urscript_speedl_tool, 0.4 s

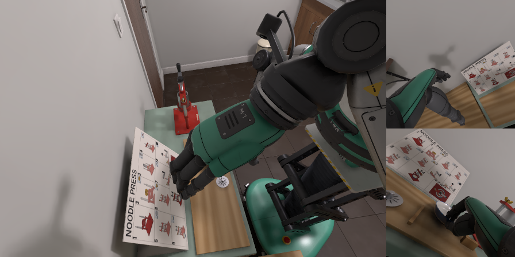R 32 798 536, -57 81 -8, -81 -58 -12, 0, tips 15 40 124, 24 54 126, 7 55 125, -10 40 65, -21 39 59. L 16 276 156, 0 100 0, 99 0 17, 96, tips 15 12 123, 21 -106 124, 4 -106 125, -13 -107 122, -28 -104 102. Base. Camera 837, -7 75 65, 100 9 0

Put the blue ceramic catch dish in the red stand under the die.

speedl(in_tool([-0.086, 0.027, -0.076, 0.00, -0.03, 0.08]), a=5) # right
rq_move(255) # right
set_thumb([0.002, 0.011, -0.006]) # right
set_index([-0.002, -0.005, -0.005]) # right
set_middle([-0.002, -0.007, -0.004]) # right
set_ring([0.000, 0.000, -0.006]) # right
set_little([0.001, 0.000, -0.006]) # right
speedl(in_tool([0.000, 0.000, 0.000, 0.00, 0.00, 0.00]), a=5) # left
rq_move(0) # left
set_thumb([0.000, 0.000, 0.000]) # left
set_index([0.000, 0.000, 0.000]) # left
set_middle([0.000, 0.000, 0.000]) # left
set_ring([0.000, 0.000, 0.000]) # left
set_little([0.000, 0.000, 0.000]) # left
set_base([0.000, 0.000, 0.000])
